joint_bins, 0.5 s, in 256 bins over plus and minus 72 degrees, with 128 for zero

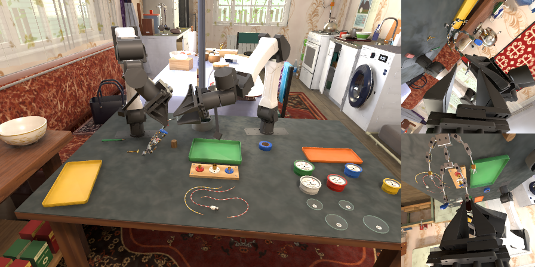R joints 15 -2 96 74 50 -67, 320 -148 182, -2 66 -75, -100 3 6, 12. L joints 46 1 123 -15 46 -73, 323 -100 196, -3 -97 -23, 50 -22 84, 46. Camera 1042 -73 527, -88 6 -47, 6 100 1

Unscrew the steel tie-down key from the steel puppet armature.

128 128 128 128 128 128 6 126 131 120 134 127 174 4
